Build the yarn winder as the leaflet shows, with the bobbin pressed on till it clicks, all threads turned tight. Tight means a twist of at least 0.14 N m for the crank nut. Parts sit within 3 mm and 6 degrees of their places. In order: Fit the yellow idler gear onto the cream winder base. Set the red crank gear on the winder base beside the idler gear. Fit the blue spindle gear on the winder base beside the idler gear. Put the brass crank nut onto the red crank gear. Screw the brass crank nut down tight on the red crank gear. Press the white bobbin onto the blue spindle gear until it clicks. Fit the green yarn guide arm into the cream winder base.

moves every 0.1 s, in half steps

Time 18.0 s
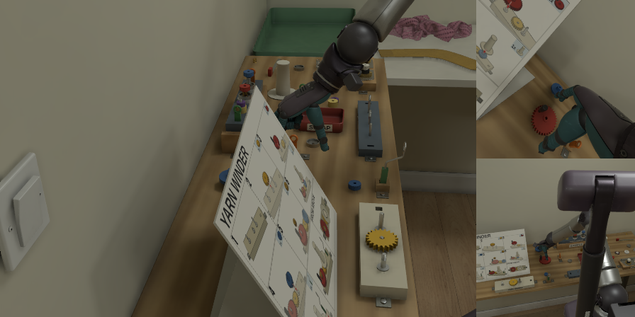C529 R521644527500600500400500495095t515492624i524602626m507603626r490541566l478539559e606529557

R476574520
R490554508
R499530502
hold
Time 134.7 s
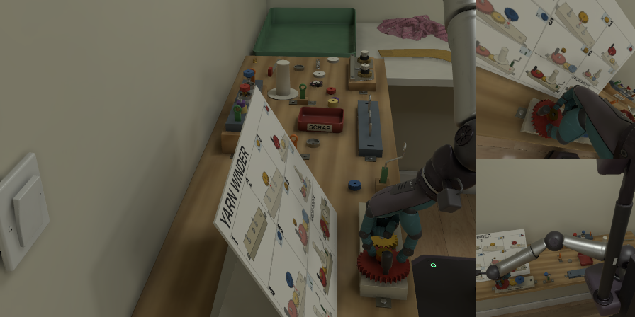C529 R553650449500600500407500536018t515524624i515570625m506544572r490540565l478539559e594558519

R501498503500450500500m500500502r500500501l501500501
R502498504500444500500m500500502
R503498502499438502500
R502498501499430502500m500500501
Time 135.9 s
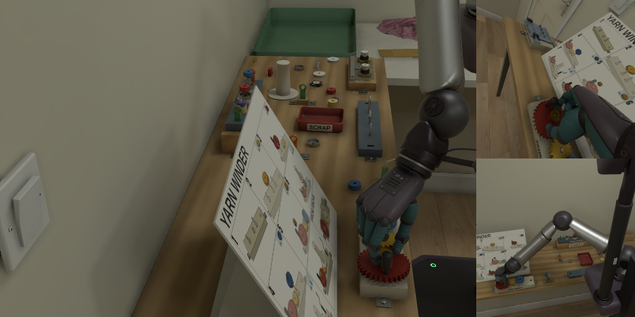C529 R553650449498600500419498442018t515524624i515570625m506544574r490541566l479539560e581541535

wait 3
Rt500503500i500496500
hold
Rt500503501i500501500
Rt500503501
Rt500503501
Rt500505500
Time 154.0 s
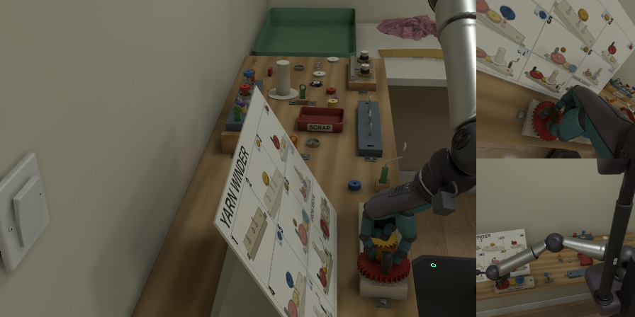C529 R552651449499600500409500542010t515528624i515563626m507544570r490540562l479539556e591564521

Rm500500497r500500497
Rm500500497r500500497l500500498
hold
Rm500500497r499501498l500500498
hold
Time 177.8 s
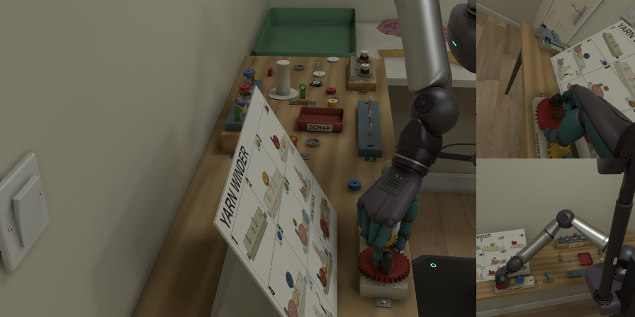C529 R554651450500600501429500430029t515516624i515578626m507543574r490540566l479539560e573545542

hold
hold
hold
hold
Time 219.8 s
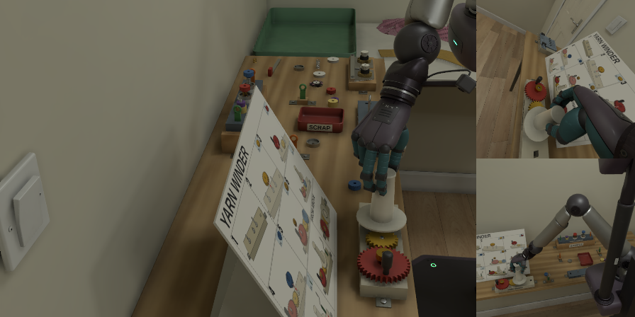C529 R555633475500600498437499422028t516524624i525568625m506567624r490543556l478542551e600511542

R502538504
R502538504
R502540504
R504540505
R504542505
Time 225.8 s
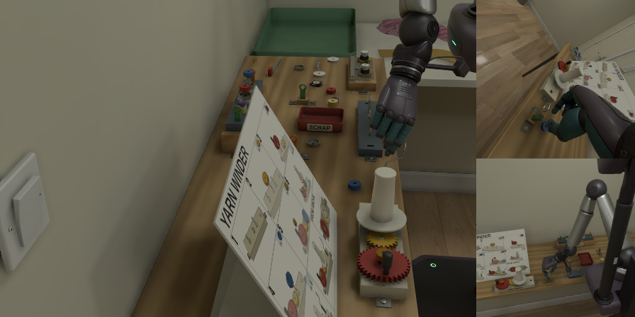C529 R567640519470595504485500401004t516532623i516560623m506544573r490540565l478539558e580508577

Rt499491502i499510502m500500501r500500501l501500501
Rm500500501
Ri498513503l500500502
hold
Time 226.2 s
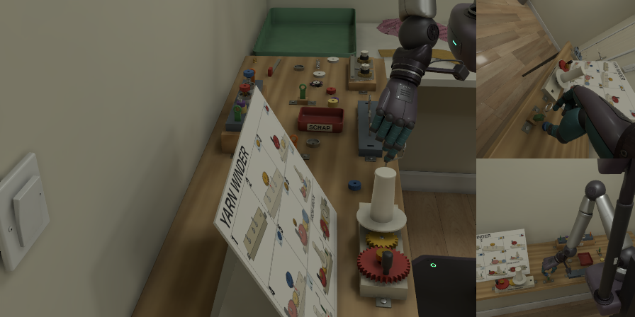C529 R566641519470595504485500401017t515524624i515569625m506544574r490540566l479539559e578509577

hold
hold
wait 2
R503514502
R503532502
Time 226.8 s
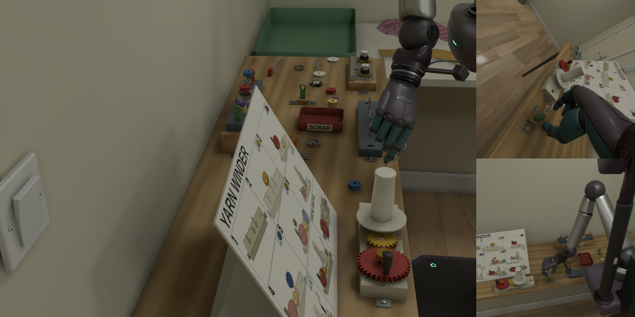C529 R567643519470595504485500401018t515523624i515570626m506544574r490540566l479539560e578510576

R502546504501500498500
R499548502
R499538502
R502528501
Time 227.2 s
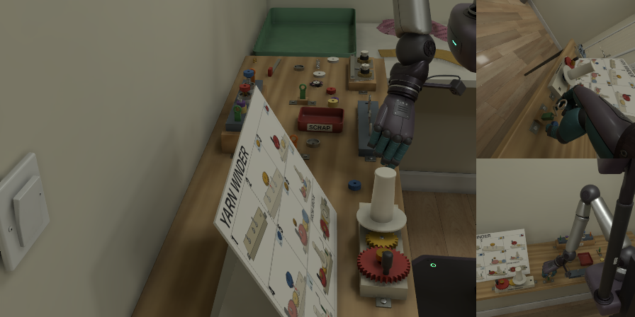C529 R566650519471596505485500401018t515523624i515570626m506544574r490540566l479539560e572517574

hold
R502506501
hold
hold
hold
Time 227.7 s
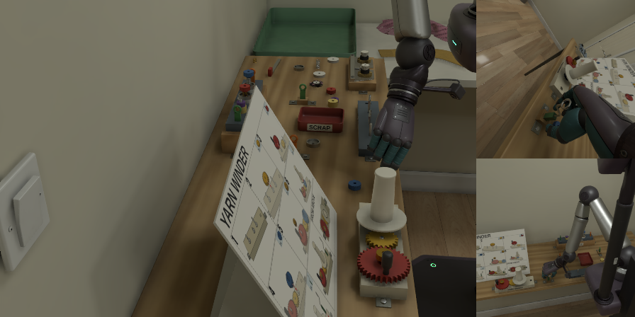C529 R566652519471595505485500401018t515523624i515570626m506544574r490540566l479539560e571519573

Rt500507500i500494500
Rt500504500i500495500
Rt501507499i501493499m500500499r500500499l500500499
Rt500505500i500494500m500500501r500500501l500499500
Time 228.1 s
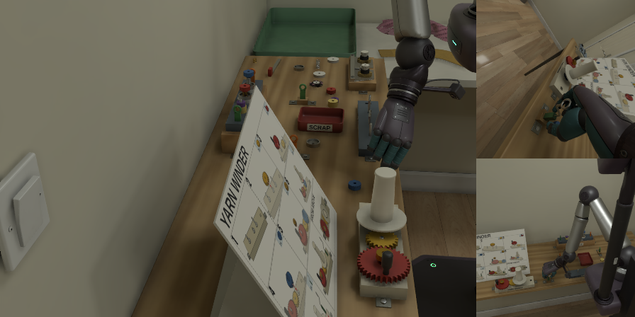C529 R566652519471595505485500401009t515529624i516564625m506544574r490540565l479539559e571519573

Ri500495500m500500501
Ri500496500m500500501r500500501
Rt499504500i500496500
Rt500504499i501495499m500500499r500500499l500501500
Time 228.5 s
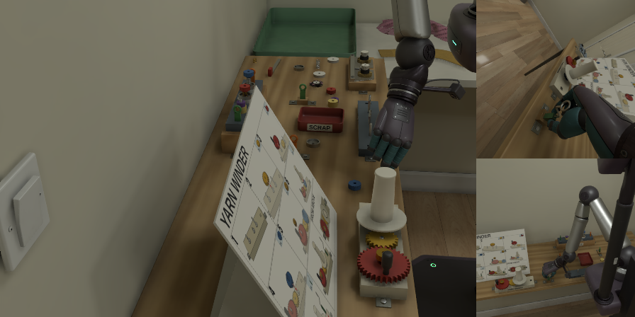C529 R566652519471595505485500401003t515533625i516559626m506544575r490540566l479538560e571519573

Rt501509497i502490497m500500497r500500497l501501498
Rt502514495i503486494
Ri502487495m500500497r500500497l501500497
Rm500500497r500500497
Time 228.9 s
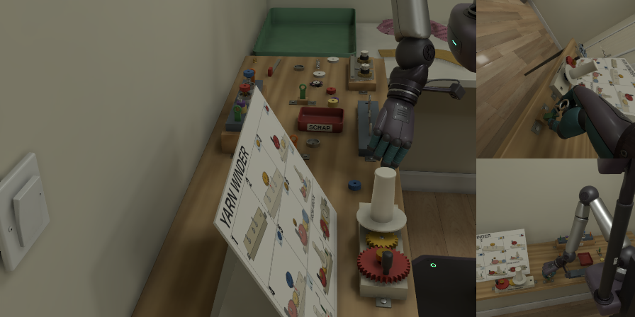C529 R566652519471595505485500401000t515535624i517557625m506544571r490540563l479539557e571519573

Rt501512496m500500497r500500497l500500497
Rm500500497r500500497
Rm500500497r500500497l500500498
Rm500500497r500500497l500501498
hold
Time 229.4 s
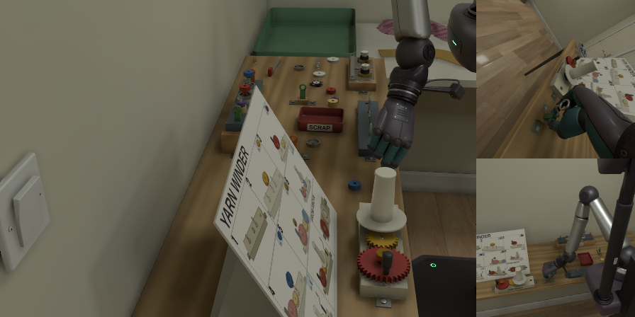C529 R566652519471595505485500401000t515535624i516557625m507544567r491540559l479540554e571519573

R503490502m500500497r500501498l500501498
R503482502
R503476502
R502474501m500501498r499501499l500501499
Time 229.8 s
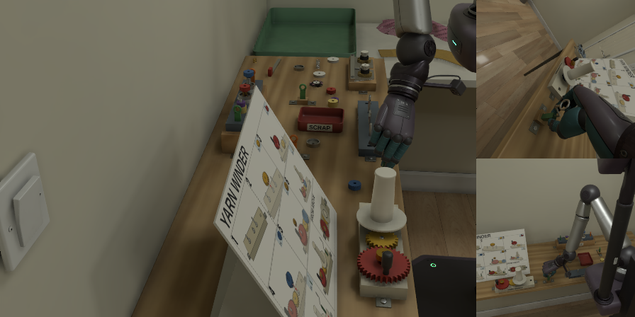C529 R566649519471595505485500401000t515535624i516557625m507544564r491541557l479541552e572517574

R502470501
R501462498500498500500
R501450491500484500500r500501499
R497442482500468500500
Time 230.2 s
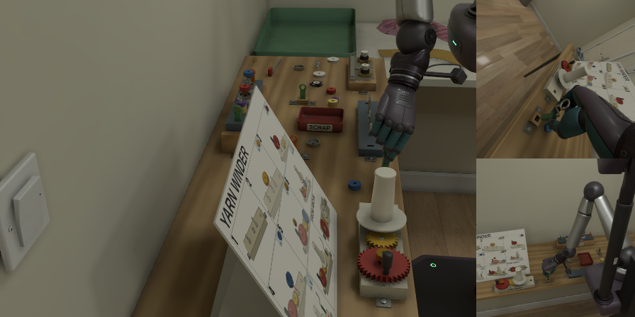C529 R566642518470595504490500401001t515535624i516557625m507545563r490542556l478542551e576511576

R494442475501450498500
R493452473499438497500
R492462471500432496500
R488468469499430497500
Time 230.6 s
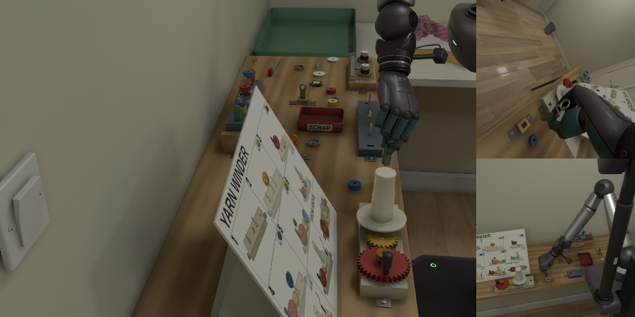C529 R565635512473596494525501403001t515535624i516557625m507545563r490542556l478542551e573512592

R485472463501430498500e430602600
R484478460501430498500e433614572
R485488456501428498500e437618534
R486496457500428496500e443618505
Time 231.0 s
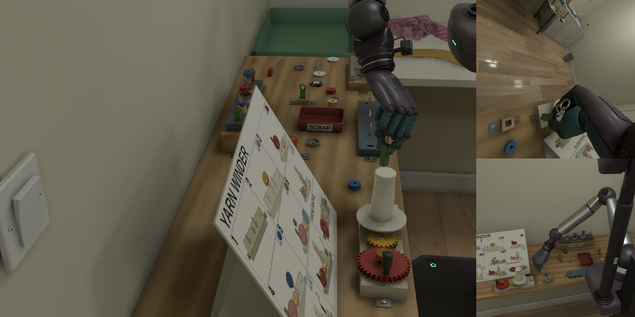C529 R562632505478596484562502422001t515535624i516557625m507545563r490542556l478542551e562529606

R486506457500428496500e451610477
R488514458502430497500e458602454
R489522461504430498500e467592435
R491530464503430499500e475584422
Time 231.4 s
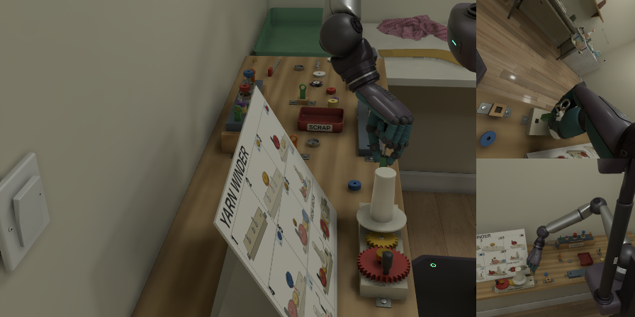C529 R560634497488597478589501454001t515535624i516557625m507545563r490542556l478542551e554547600

R493540470503434499500
R494548475503442499500
R496546484503460499500
R498540492
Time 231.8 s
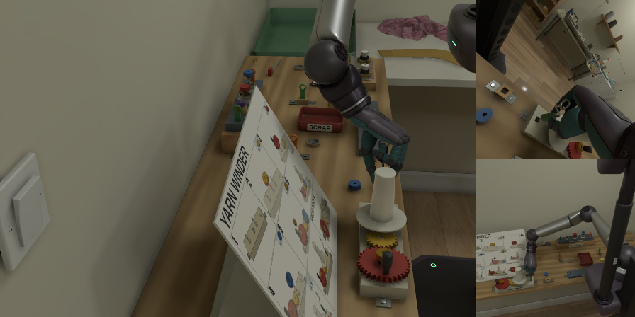C529 R559642493496597477599501484001t515535624i516557625m507545563r490542556l478542551e552559587

R501524498
R502512501
hold
hold
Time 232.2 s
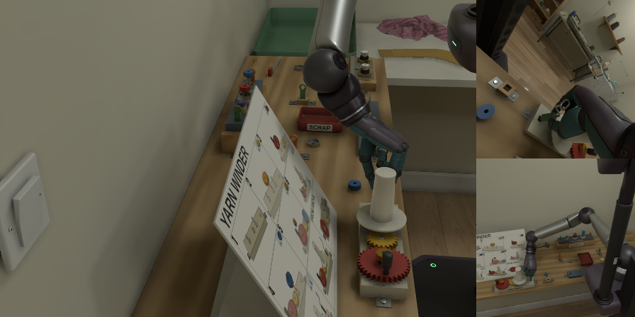C529 R559645492496597477599501485001t515535624i516557625m507545563r490542556l478542551e552561585

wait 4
R502500501500502500500
R502502501502504501500
R502506501504506500500
R502506501
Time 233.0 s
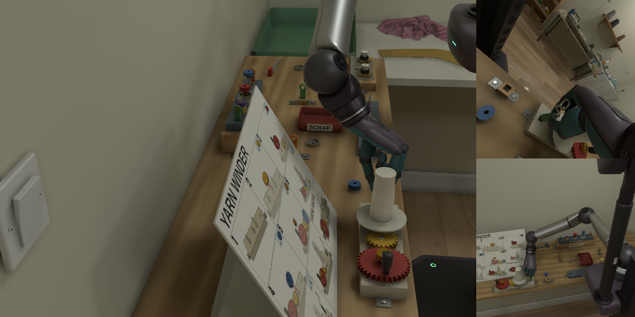C529 R559646492495598479598501483001t515535624i516557625m507545563r490542556l478542551e552561584

R502506501
R502506501
R502506501
R502508501
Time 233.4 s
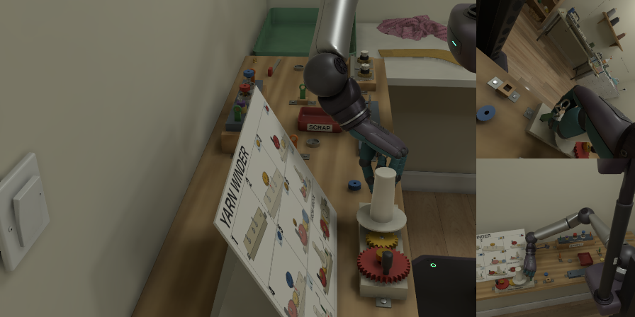C529 R559647492495598479598501482001t515535624i516557625m507545563r490542556l478542551e552562584

R502510501
R502510501
R502512504
R503512502
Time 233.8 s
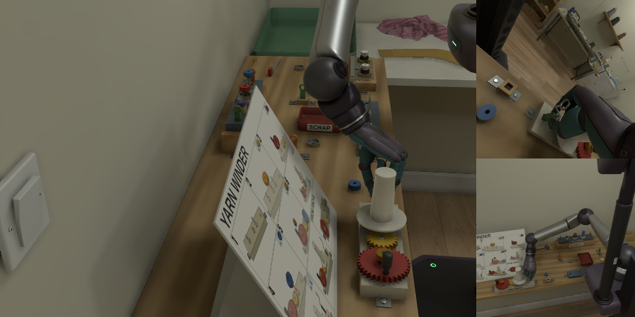C529 R559649492495598479598501482001t515535624i516557625m507545563r490542556l478542551e552563583

R503512502
R502510501
R502510501
R502510501
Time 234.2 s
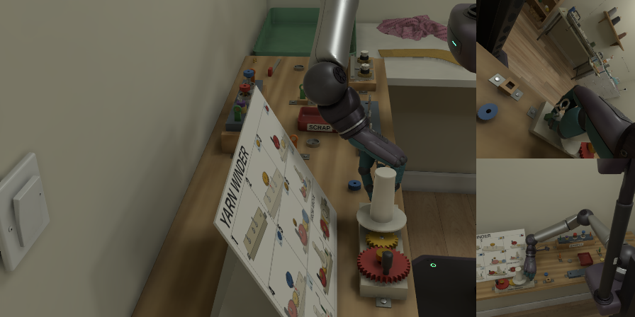C529 R559651492495598479598501482001t515535624i516557625m507545563r490542556l478542551e552564583

R503508502
hold
hold
R502500501
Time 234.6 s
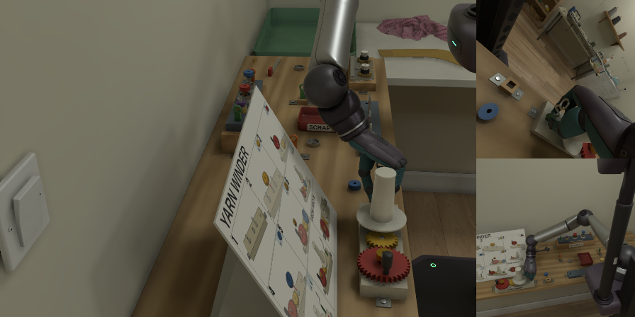C529 R559652492495598479598501482001t515535624i516557625m507545563r490542556l478542551e552565583

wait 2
Rt501506498i501494498
Rt500499500i500499500
Rt500498500i500502500
Rt500496500i499504500
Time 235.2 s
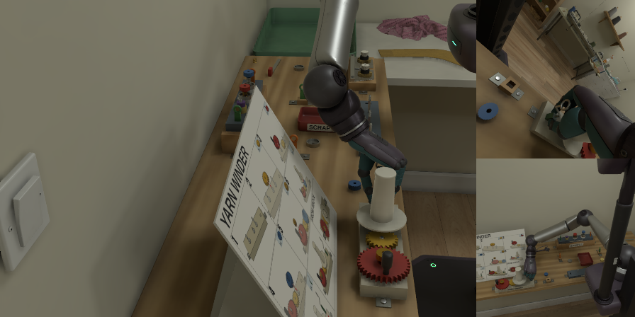C529 R559652492495598479598501482003t515533624i516558625m507545563r490542556l478542551e552565583

Rt500491500i499511500m500500502r500499502l500499501
Rt500490500i499511500m500500504r500497503l500499504
Rt500493500m500500505r500499506l500499503
Ri500503500m500497506r500499504l501498504
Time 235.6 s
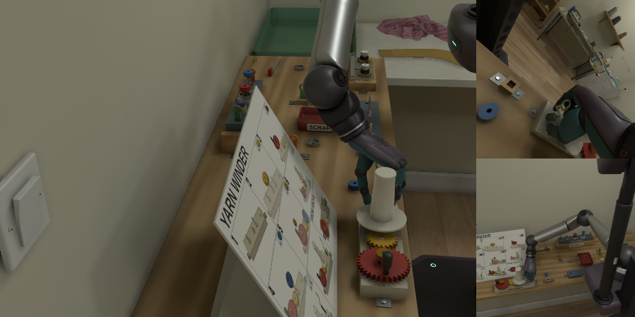C529 R559652492495598479598501482018t515524624i515569625m507545566r490540559l478540554e552565583

Rm500499506r500500503l501499504
Rr500500502l501499504
R503492502m499501503r500500502
R503480502m500500502r500500502l500500502
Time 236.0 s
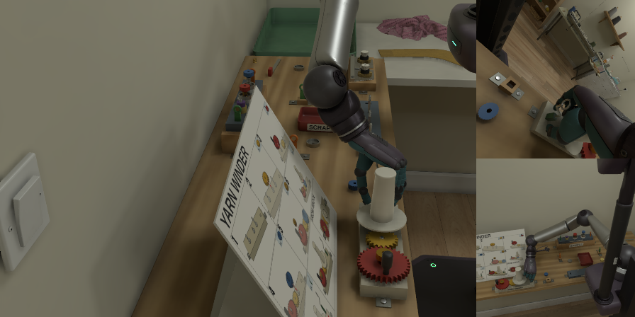C529 R559652492495598479598501482018t515523624i515570625m506544572r490540563l479539558e552565583

R503460502m500500502r500500502
R501438503r500500502
R501420503
R501408503
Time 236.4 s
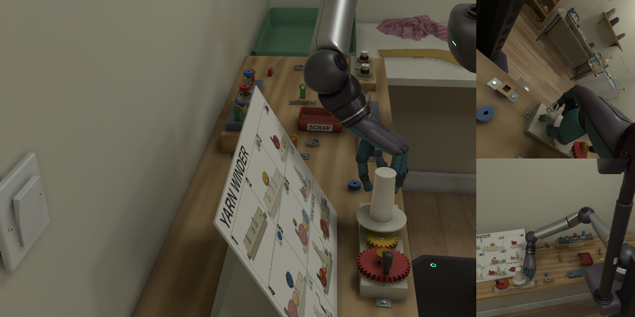C529 R558643492495598479598501482018t515523624i515570625m507543574r490540566l479539560e552559584

R503402502
R503400502e507452511
R503410502
R503428502
